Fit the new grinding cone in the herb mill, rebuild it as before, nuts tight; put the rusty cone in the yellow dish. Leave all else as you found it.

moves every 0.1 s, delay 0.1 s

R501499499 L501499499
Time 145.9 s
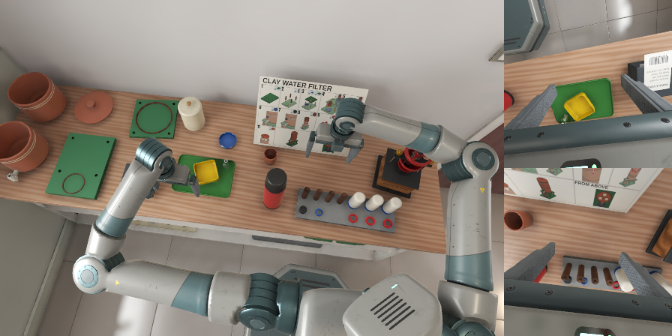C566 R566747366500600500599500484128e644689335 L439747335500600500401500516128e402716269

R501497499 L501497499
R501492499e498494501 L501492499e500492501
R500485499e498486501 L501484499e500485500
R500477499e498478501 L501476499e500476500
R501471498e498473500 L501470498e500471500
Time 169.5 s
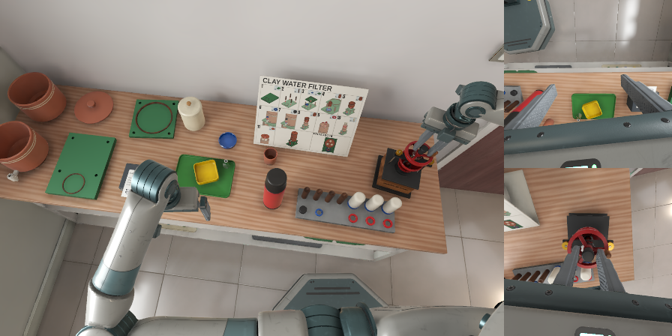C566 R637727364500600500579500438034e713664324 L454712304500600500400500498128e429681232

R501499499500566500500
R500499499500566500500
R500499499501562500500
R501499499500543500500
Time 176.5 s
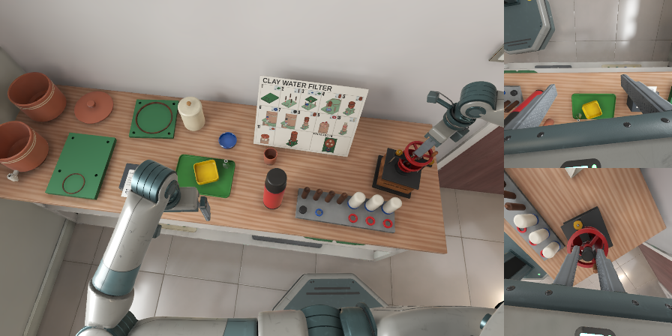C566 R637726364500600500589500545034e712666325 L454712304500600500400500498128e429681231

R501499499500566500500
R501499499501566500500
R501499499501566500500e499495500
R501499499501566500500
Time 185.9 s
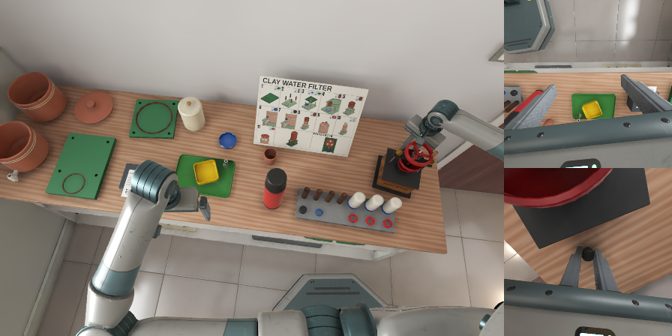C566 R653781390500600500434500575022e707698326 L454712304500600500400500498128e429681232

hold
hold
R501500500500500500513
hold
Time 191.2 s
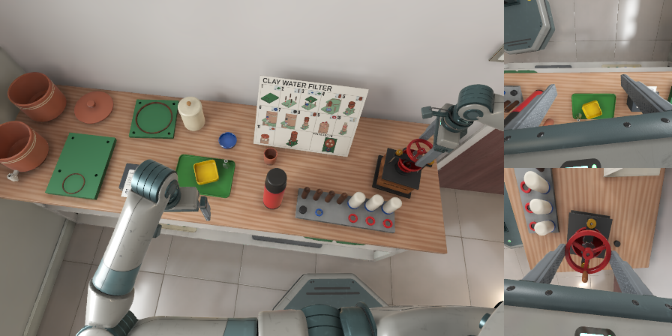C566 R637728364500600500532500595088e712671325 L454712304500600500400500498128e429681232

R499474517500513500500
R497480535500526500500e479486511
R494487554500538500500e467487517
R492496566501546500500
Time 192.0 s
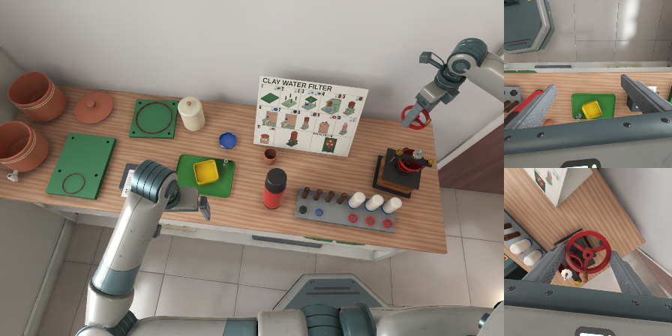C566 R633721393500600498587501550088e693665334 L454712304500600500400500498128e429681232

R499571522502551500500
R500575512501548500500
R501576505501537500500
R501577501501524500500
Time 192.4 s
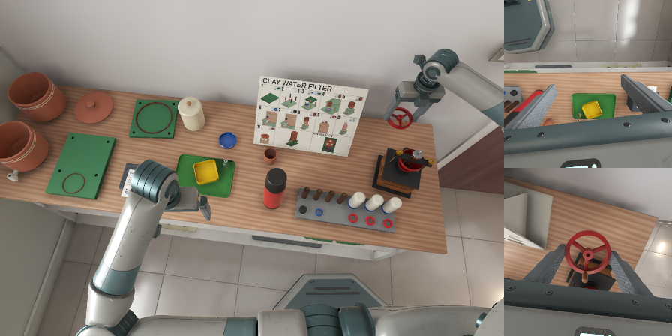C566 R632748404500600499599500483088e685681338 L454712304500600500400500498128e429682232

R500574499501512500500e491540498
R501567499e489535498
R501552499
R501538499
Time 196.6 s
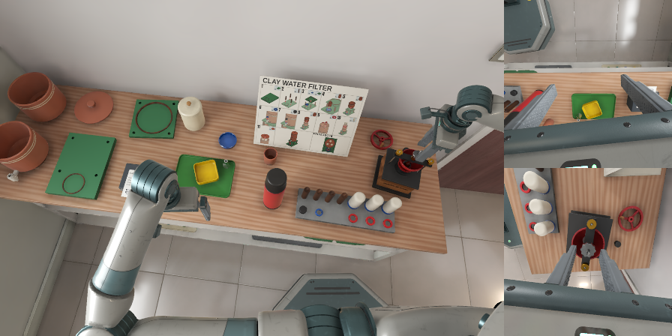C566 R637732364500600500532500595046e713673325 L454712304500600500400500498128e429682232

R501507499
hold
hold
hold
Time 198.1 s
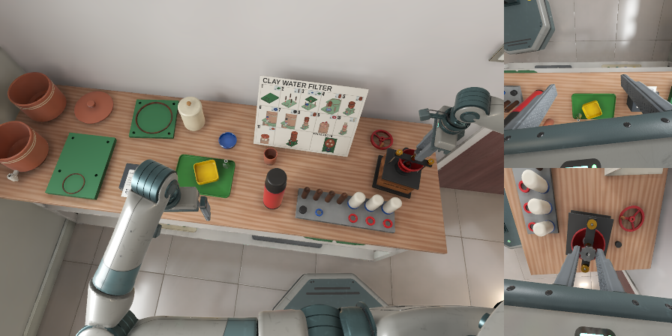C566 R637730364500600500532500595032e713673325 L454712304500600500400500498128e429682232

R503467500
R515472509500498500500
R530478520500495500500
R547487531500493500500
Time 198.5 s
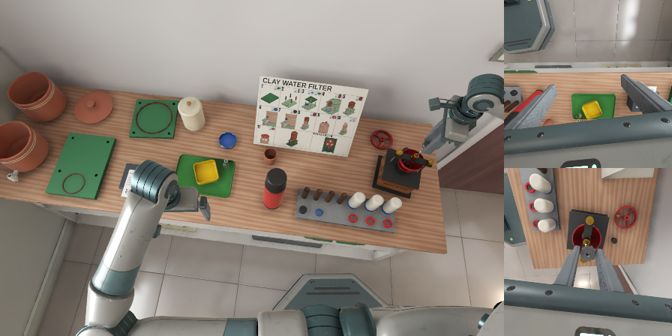C566 R640720366500600500531500595032e712666325 L454712304500600500400500498128e429682232

R556496537500492500500
R558512538501492500500
R553528535501492500500e513515492
R541547527501492500500e511522493
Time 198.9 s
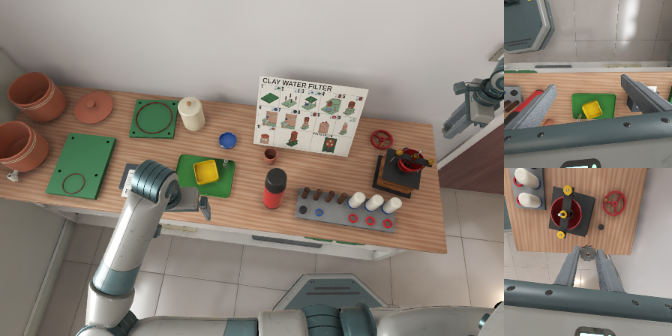C566 R661722380500600499520501598032e719669320 L454712304500600500400500498128e429682232

R528561518501492499500e506527497
R517572510501491499500
R509575505501492500500
R504576501501494500500
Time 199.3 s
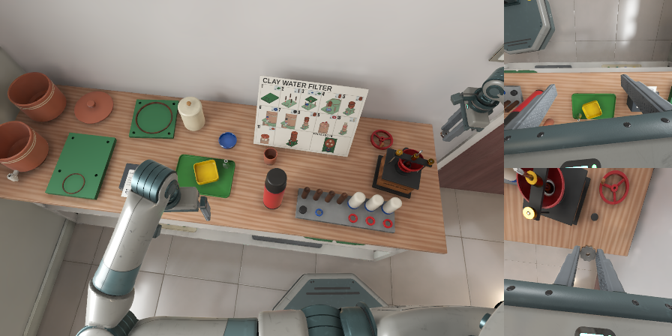C566 R668742386500600499511501599032e721676320 L454712304500600500400500498128e429681232

R502575500501496500500
R501572499e494533500
R500566499
R500551499
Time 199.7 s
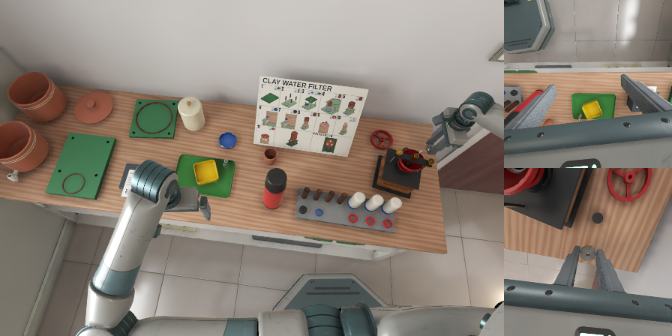C566 R669772386500600500506500600032e719692319 L454712304500600500400500498128e429681231

R500537498
R501522499
R501513499
hold
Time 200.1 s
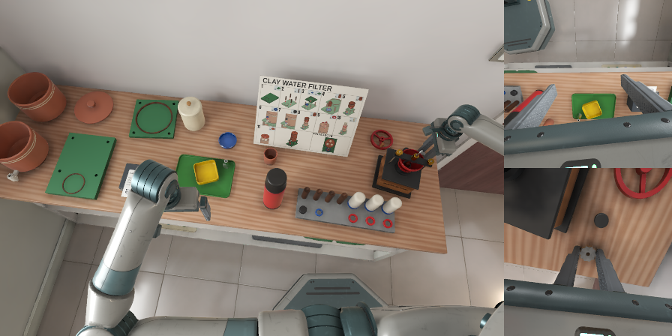C566 R669782386500600500506500600032e718697319 L454712304500600500400500498128e429681231

hold
R500500499
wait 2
R500500499500500500512
hold
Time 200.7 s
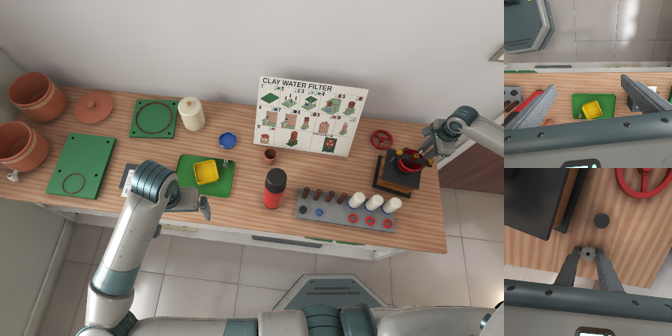C566 R669783386500600500506500600037e718698319 L454712304500600500400500498128e429681232

hold
hold
R501495500
R501487500
R501471500
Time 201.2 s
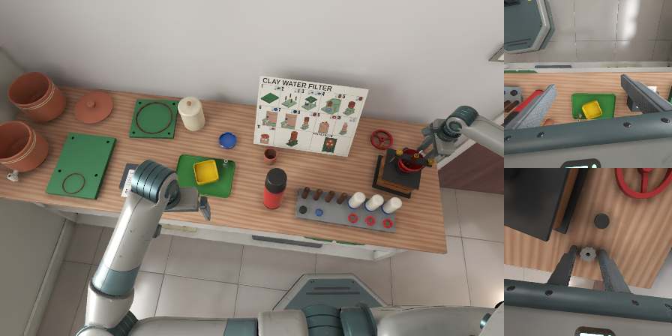C566 R668782386500600500506500600044e718697319 L454712304500600500400500498128e429681231

R501453499
R501437499e507470500
R500425498500501500500e506464501
R500420498500503500500e503460503
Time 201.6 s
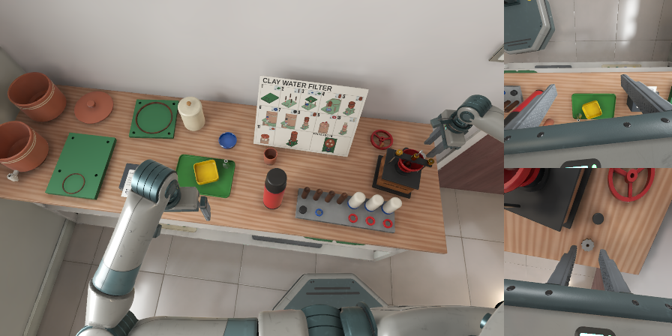C566 R669762386500600501507499600044e721687319 L454712304500600500400500498128e429681231

R497418496499506500500e501460502
R491420492499508500500e497462504 Le499496500
R481422486499509500500e494463504
R468437476500509500486
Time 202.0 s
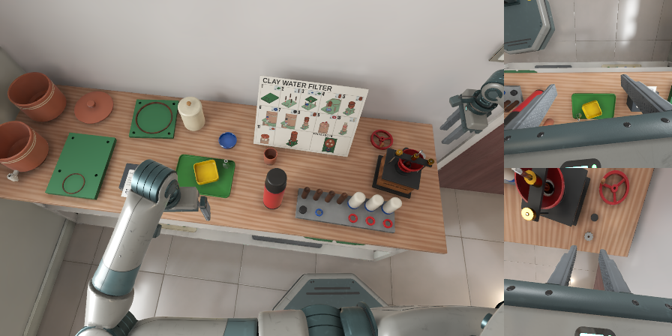C566 R665733384500600500515500599044e721673319 L454712304500600500400500498128e429681231

R452458466500510500500
R443480459499510500500
R441494457499509500500
R450502463499507501500
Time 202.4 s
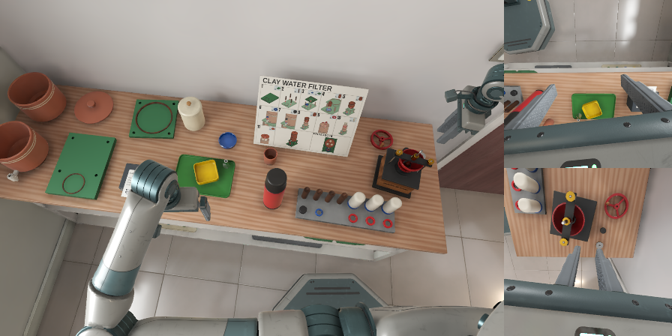C566 R649722373501600501526499597030e718668322 L454712304500600500400500498128e429681231

R465508473499505501500
R481509484499503501500
R492506493
hold
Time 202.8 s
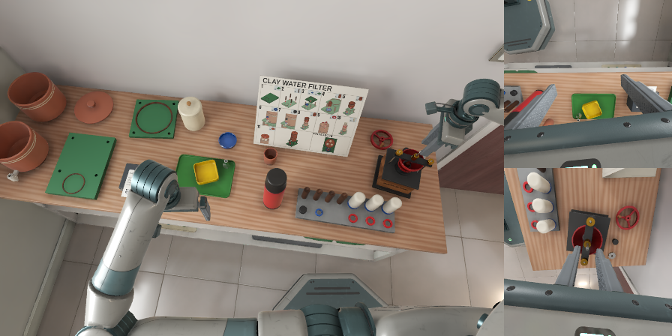C566 R637724364500600500532500595030e712669325 L454712304500600500400500498128e429681232

hold
hold
R501508499
R501518499e501507500
R501531499
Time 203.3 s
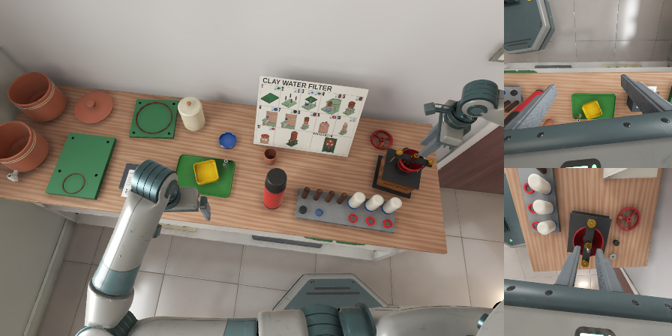C566 R637726364500600500532500595030e712671325 L454712304500600500400500498128e429681231

R501537499
R501532498
R501522499
R501510499
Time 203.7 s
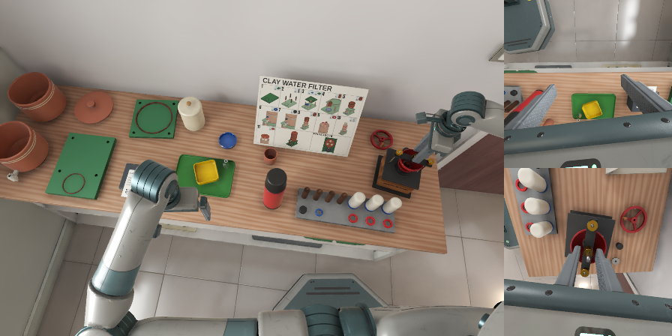C566 R637737364500600499532500595030e713675325 L454712304500600500400500498128e429681231

hold
hold
hold
R501499499500500500470
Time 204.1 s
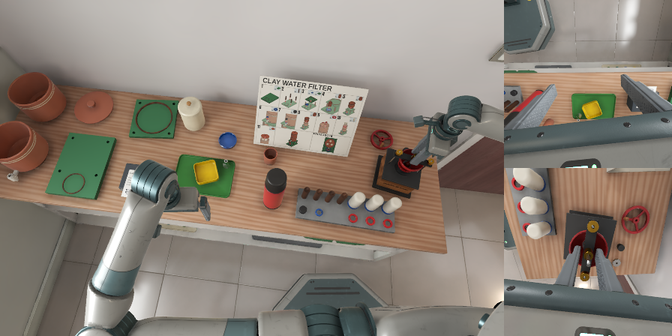C566 R637740364500600500532500595030e713677325 L454712304500600500400500498128e429681231

hold
hold
hold
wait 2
R500494499
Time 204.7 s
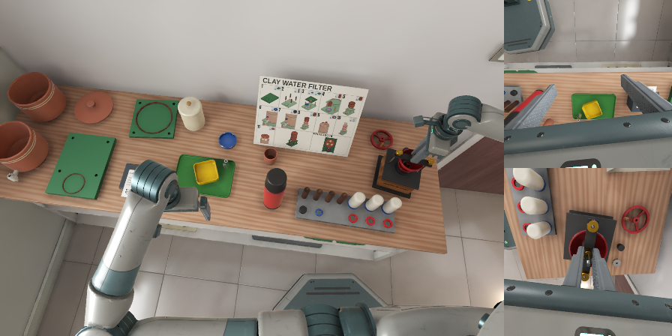C566 R637740364500600500532500595016e713677325 L454712304500600500400500498128e429681231

R500487499
R500478499
R501471499
R501468499
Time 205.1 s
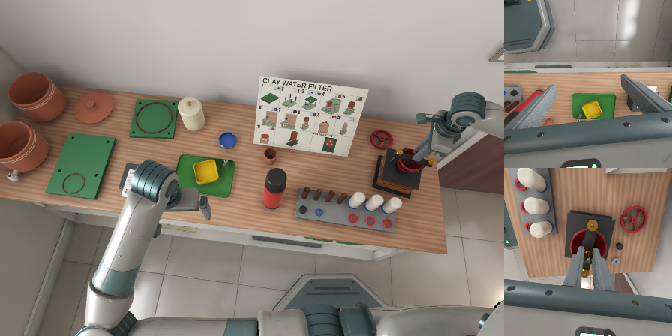C566 R637735364500600500532500595016e713675325 L454712304500600500400500498128e429681231

R501467499
R501467499
R502468502500502500500
R510472515500511500500e498484500
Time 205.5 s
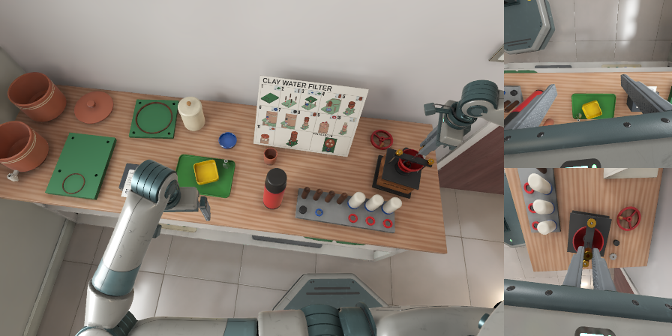C566 R637722364500600500532500595016e712668325 L454712304500600500400500498128e429681231

R519479531500522500500e495486502
R528487549500532500500e495490502
R534496559501538500500 Le501503503
R536509563501541500500
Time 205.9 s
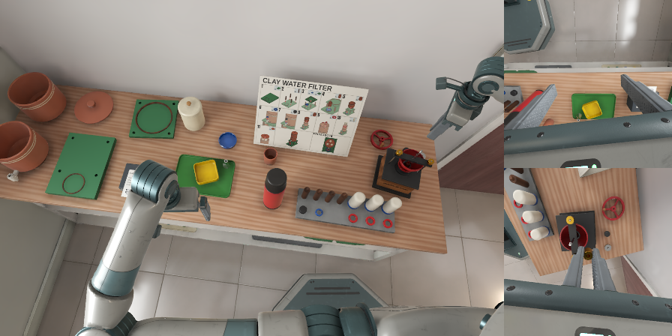C566 R644717376500600499557501582016e711664326 L454712304500600500400500498128e429680231

R534523560502541499500
R528543548501541499500
R521559536502542499500
R514571522501542499500e493534505
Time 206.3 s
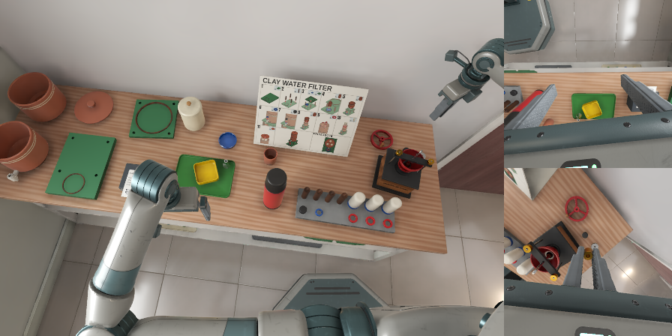C566 R655729398500600499593501538016e705671329 L454712304500600500400500498128e429682232

R509576513501540499500
R505577505501531500500
R502577501501521500500
R501574499501511500500
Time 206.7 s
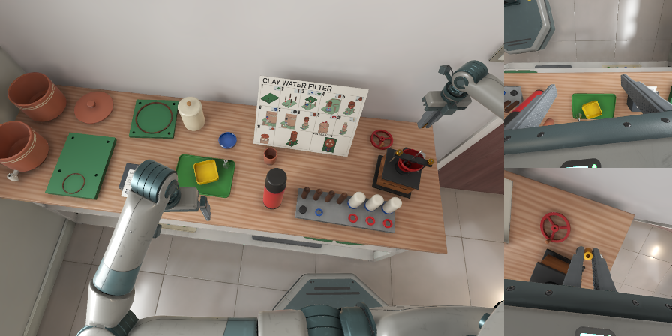C566 R657757401500600499600500498016e704684330 L454712304500600500400500498128e429682232

R501569499e490535500
R501554499
R501539499
R500524499
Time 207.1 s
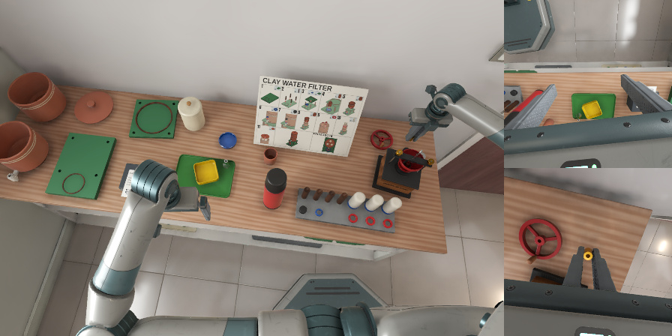C566 R657778401500600499600500494016e701695330 L454712304500600500400500498128e429682232

R500514499
R500506499
hold
hold
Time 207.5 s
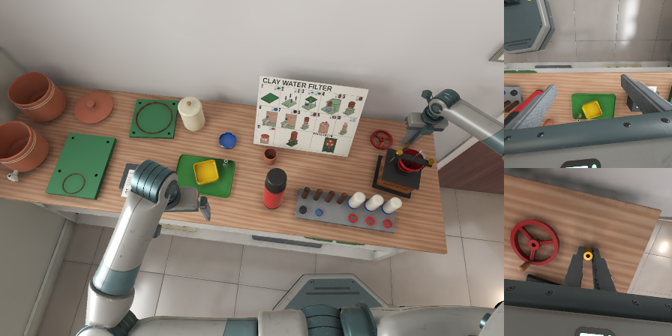C566 R657782401500600500600500494016e700697330 L454712304500600500400500498128e429682232

R501500499500500500512
hold
hold
hold
R501494499
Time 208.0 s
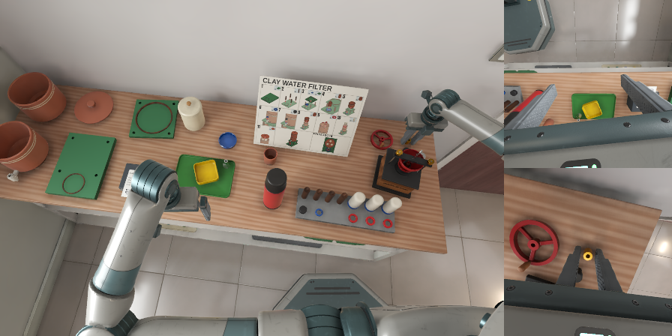C566 R657782401500600500600500494028e700697330 L454712304500600500400500498128e429682232

R501486499
R501471499
R500453499
R500436499500502500500e507467501
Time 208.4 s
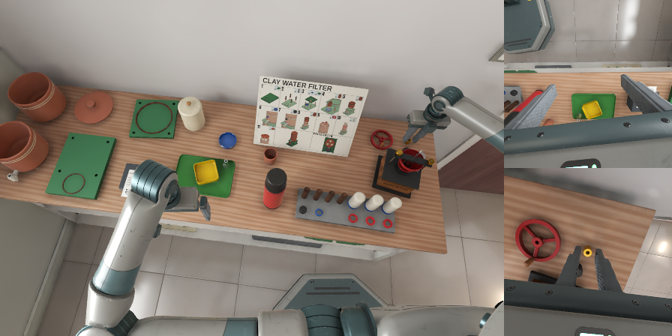C566 R657774401500600500600500494028e702693330 L454712304500600500400500498128e429682232

R500423499500506500500e505460503
R499418496500514500500e504456503
R494418491500525500500 Le500498502
R484423482499533500500
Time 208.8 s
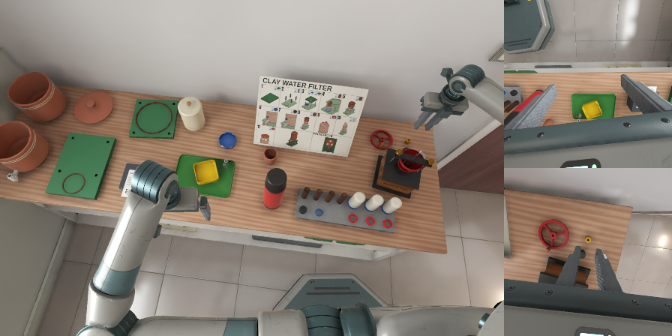C566 R656746400500600501598500478028e705678330 L454712304500600500400500498128e429682232

R472432470499537501500
R461451458499538501505
R452470449500539500500
R447485444499538500500
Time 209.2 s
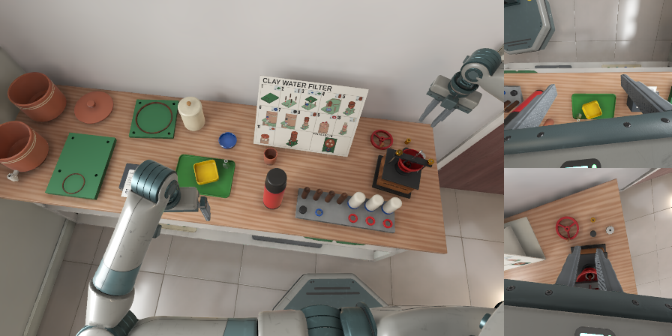C566 R646727390500600501581500441033e706669329 L454712304500600500400500498128e429682232

R447495444499536500500
R455499452499530501500
R467500464499522501500
R480500478499514501500
